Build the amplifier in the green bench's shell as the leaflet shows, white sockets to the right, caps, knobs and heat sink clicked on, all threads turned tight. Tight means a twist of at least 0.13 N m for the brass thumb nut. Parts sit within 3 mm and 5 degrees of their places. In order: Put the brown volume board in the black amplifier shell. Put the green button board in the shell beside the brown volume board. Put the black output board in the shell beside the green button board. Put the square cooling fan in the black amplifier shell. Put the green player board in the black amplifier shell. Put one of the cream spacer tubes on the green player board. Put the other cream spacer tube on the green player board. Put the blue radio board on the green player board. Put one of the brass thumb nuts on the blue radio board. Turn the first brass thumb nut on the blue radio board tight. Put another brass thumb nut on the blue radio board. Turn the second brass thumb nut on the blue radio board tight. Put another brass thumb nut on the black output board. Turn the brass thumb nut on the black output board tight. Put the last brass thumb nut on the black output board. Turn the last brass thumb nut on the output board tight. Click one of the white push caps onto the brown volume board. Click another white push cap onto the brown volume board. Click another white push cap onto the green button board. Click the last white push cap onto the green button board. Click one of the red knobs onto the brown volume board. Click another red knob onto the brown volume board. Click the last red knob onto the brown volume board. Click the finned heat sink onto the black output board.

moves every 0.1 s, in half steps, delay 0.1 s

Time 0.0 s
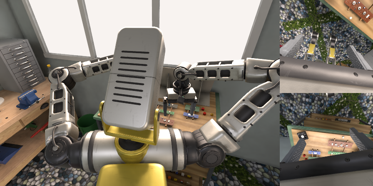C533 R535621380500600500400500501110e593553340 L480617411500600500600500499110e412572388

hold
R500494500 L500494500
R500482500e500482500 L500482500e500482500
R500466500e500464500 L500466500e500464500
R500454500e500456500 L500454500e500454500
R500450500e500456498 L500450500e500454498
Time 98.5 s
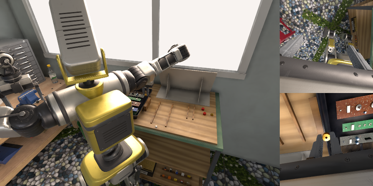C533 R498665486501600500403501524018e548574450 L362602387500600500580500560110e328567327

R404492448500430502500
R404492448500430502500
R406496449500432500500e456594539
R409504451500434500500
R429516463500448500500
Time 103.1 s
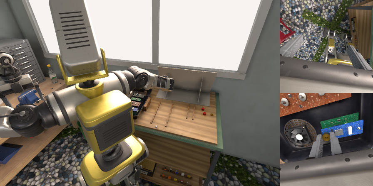C533 R462675466500600500589500454018e533624452 L362602387500600500580500560110e328567327

R500500500500602500500
R500500500500574500500
R500500500500544500500
R500500500500520500500
hold
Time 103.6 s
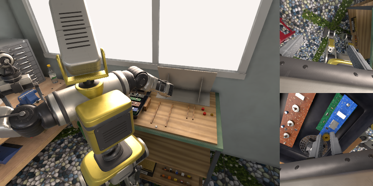C533 R462675466500600500539500408018e531630448 L362602387500600500580500560110e328567327

hold
R500500500500500500510
R500500500500500500508
hold
hold
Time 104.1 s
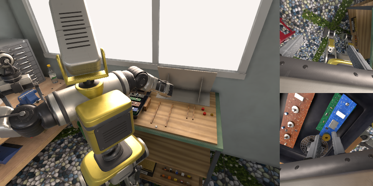C533 R462675466500600500539500408026e531630448 L362602387500600500580500560110e328567327

hold
R500502500500492500500
R500504500500478500500
R500504500500444500500
R498502500500410500500
R500500500500394500500
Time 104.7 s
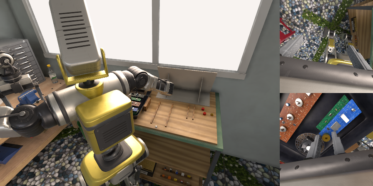C533 R462675466500600500564500423026e532628449 L362602387500600500580500560110e328567327

R500500500500390500500
R500500500500390500500
R500500500500390500500
R500500500500390500500
R500498500500392502500
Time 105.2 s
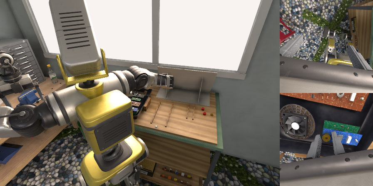C533 R462675466501600500599499515026e533620455 L362602387500600500580500560110e328567327

R500498500500392500500
R500500500500390500500
R500500500500390500500
R500500500500390500500
R500500500500390500500
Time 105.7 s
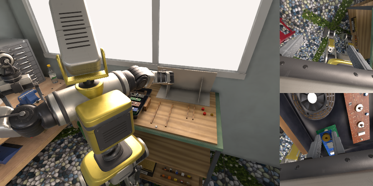C533 R462675466500600500540500592026e534615458 L362602387500600500580500560110e328567327

R500500500500390500500
R500500500500390500500
R500500500500390500500
R500500500500390500500
R500500500500390500500
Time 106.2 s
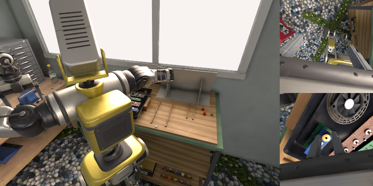C533 R462675466500600500442500581026e534612460 L362602387500600500580500560110e328567327

R500500500500390500500
R500500500500392500500
R500500500500392500500
R500500500500390500500
R500500500500390500500
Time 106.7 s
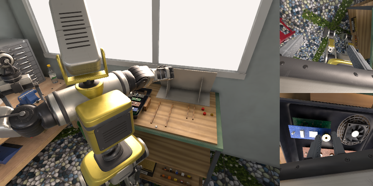C533 R462675466500600500400500493026e533609461 L362602387500600500580500560110e328567327

R500500500500390500500
R500500500500390500500
R500500500500396500500
R500500500500424498500
R500500500500456500486
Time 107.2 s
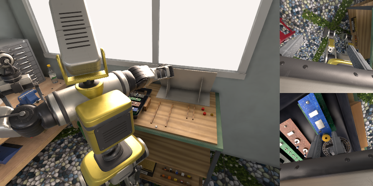C533 R462675466500600500450500413026e533607462 L362602387500600500580500560110e328567327

R500500500500480500500
R500500500
hold
R500500500500502500500
R500500500500510500500
R500500500500522500500
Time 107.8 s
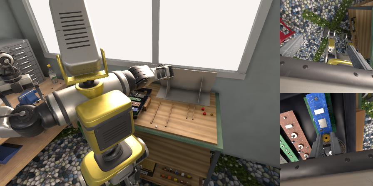C533 R462675466500600500462500407018e533607462 L362602387500600500580500560110e328567327

R500500500500556500500
R500500500500590500500
R500500500500606500500
R500500500500610500500
R500500500500610500500
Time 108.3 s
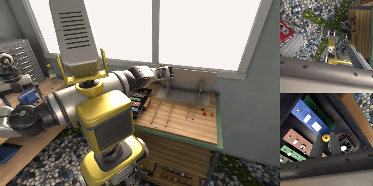C533 R462675466500600500416500445018e533608462 L362602387500600500580500560110e328567327

R500500500500610500500
R500500500500610500500
R500500500500610500500
R500500500500610500500
R500500500500610500500
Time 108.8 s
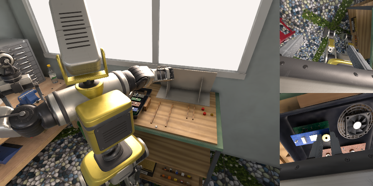C533 R462675466500600500410500543018e533610461 L362602387500600500580500560110e328567327

R500500500500610500500
R500500500500610500500
R500500500500610500500
R500500500500610500500
R500500500500610502500
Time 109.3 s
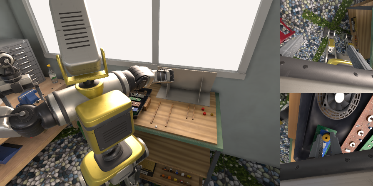C533 R462675466500600500490500600018e534613459 L362602387500600500580500560110e328567327

R500500500500610502500
R500500500500608500500
R500500500498608500500
R500498500498610500500
R500498500500610500500
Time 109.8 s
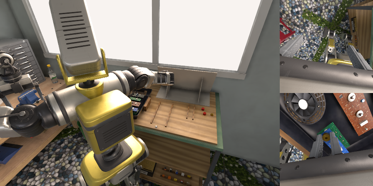C533 R462675466500600500579500561018e534617457 L362602387500600500580500560110e328567327

R500498502500610500500
R500498502500610500500e497528483
R500500500500610500500
R500498500500610500500
R500498500500610500500
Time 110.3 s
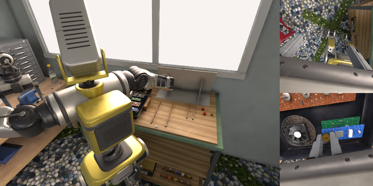C533 R462675466500600500593500464018e533623453 L362602387500600500580500560110e328567327

R500498500500604500500
R500498500500576500500
R500498500500544500500
R500498500500520500500
hold
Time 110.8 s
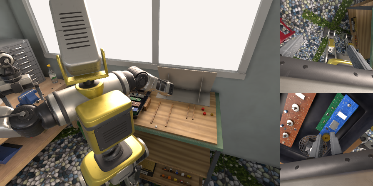C533 R462675466500600500541500409018e532629448 L362602388500600500580500560110e328567327

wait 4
R500496500
hold
hold
hold
R500498500500500500510
R500498500500500500508
hold
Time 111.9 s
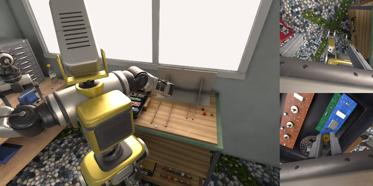C533 R462675466500600500538500408023e532629448 L362602388500600500580500560110e328567327

hold
R500500500500496500500
R500500500500488500500
R500500500500462500500
R500500500500424500500
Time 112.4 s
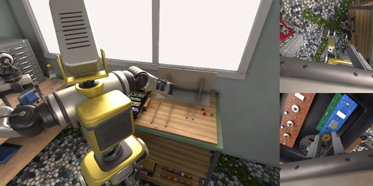C533 R462675466500600500542500409026e532629448 L362602387500600500580500560110e328567327

R500500500500400500500
R500500500500392500500
R500500500500390500500
R500500500500390500500
R500500500502390500500
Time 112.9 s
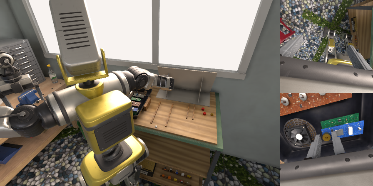C533 R462675466500600500597500474026e533622454 L362602387500600500580500560110e328567327

R500500500500390500500
R500500500500390500500
R500500500500392500500
R500500500500392500500
R500500500500390500500
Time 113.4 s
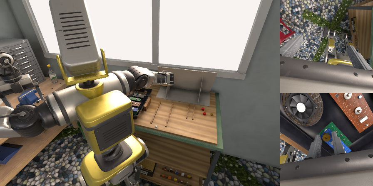C533 R462675466500600500573500569026e533616457 L362602387500600500580500560110e328567327

R500500500500390500500
R500500500500390500500
R500500500500390502500
R500500500500390500500
R500498500500390500500
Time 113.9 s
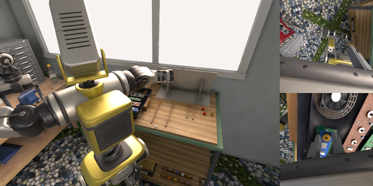C533 R462675466500600500479500598026e534612459 L362602387500600500580500560110e328567327

R500500500500390500500
R500500500500390500500
R500500500500390500500
R500500500500390500500
R500500500500392500500
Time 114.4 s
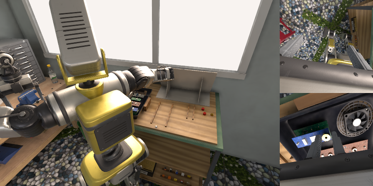C533 R462675466500600500406500533026e534610461 L362602387500600500580500560110e328567327

R500500500500392500500
R500500500500390500500
R500500500500390500500
R500500500500390500500
R500500500500408500500
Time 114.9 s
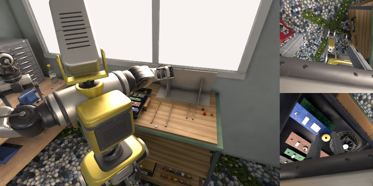C533 R462675466500600500423500437026e533608462 L362602387500600500580500560110e328567327

R500500500500440500500
R500500500500470500486
hold
hold
hold
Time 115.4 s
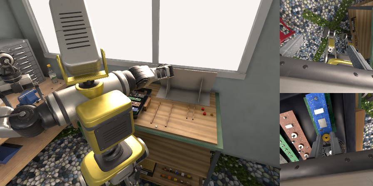C533 R462675466500600499462499407018e533607462 L362602387500600500580500560110e328567327

R500500500500504500500
R500500500500512500500
R500500500500538500500
R500500500500574500500
R500500500500600500500
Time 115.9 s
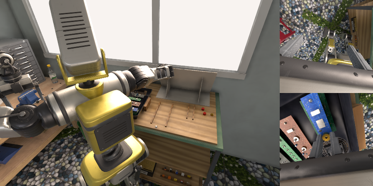C533 R462675466500600500444499417018e533607462 L362602387500600500580500560110e328567327

R500500500500608500500
R500500500500610500500
R500500500500610500500
R500500500500610500500
R500500500498610500500
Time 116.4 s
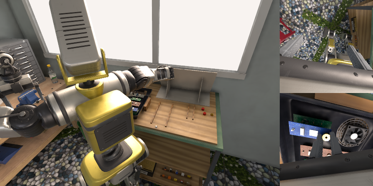C533 R462675466500600500400500503018e534609461 L362602387500600500580500560110e328567327

R500500500498610500500
R498500500500610500500
R498500500500610500500
R498500500500610500500
R498500500500610500500
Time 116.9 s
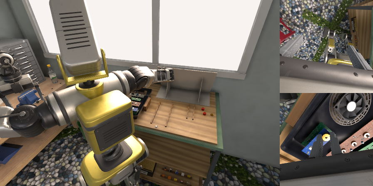C533 R462675466500600500451500587018e534611460 L362602387500600500580500560110e328567327

R498498500500610500500
R498498500500610502500
R498498500500610502500
R500498500500610500500
R500498500500610500500
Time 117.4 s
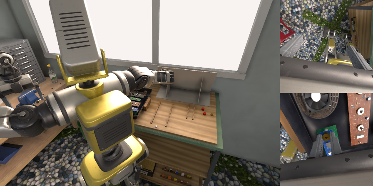C533 R462675466500600500549500587018e534614458 L362602387500600500580500560110e328567327

R500498500500610500500
R500498502500610500500
R500498502500610500500
R500498502500610500500
R502500500500610500500
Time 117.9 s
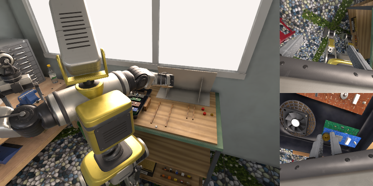C533 R462675466500600500600500503018e534619455 L362602387500600500580500560110e328567327

R502500500500610500500e496530479
R502498500500608500500
R500498500500608500500
R500498500500592500500
R500498500498560500500
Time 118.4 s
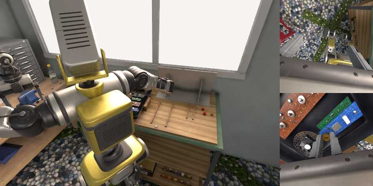C533 R462675466500600500556500417018e533626450 L362602388500600500580500560110e328567327

R500498500500530500500
hold
R500498500500502500500
hold
hold
R500498500500500500510
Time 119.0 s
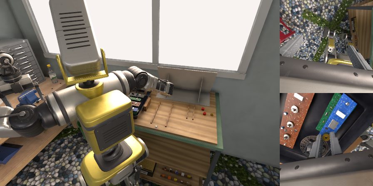C533 R462675466500600500538500408018e532629448 L362602387500600500580500560110e328567327

R500498500500500500509
hold
hold
R500500500500496500500
R500500500500488500500
R500500500500462500500
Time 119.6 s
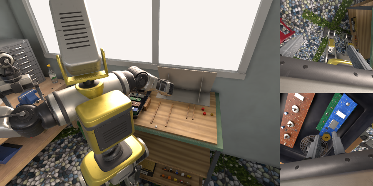C533 R462675466500600500540500409027e532629449 L362602387500600500580500560110e328567327

R500500500500426500500
R500500500500400500500
R500500500500392500500
R500500500500390500500
R500500500500390500500
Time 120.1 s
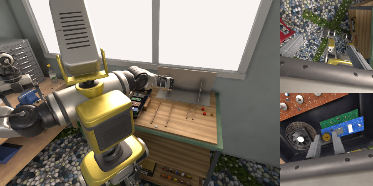C533 R462675466500600500593500464027e533623453 L362602387500600500580500560110e328567327

R500500500500390500500
R500500500500390500500
R500500498500390500500
R500500500500390500500
R500500500500390500500
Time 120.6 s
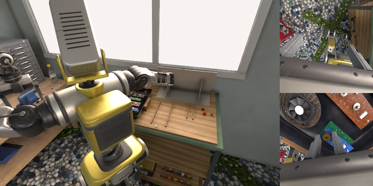C533 R462675466500600500579500561027e534617457 L362602387500600500580500560110e328567327

R500500500500390500500
R500500500500390500500
R500500500500392500500
R500500500500392500500
R500500500500390500500
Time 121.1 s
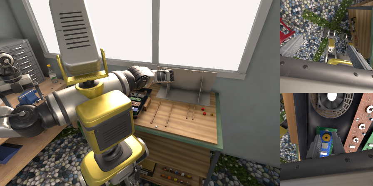C533 R462675466500600500490500599027e534613459 L362602387500600500580500560110e328567327

R498500500500390500500
R498500500500390500500
R500500500500390500500
R502500500500390500500
R500500500500390500500
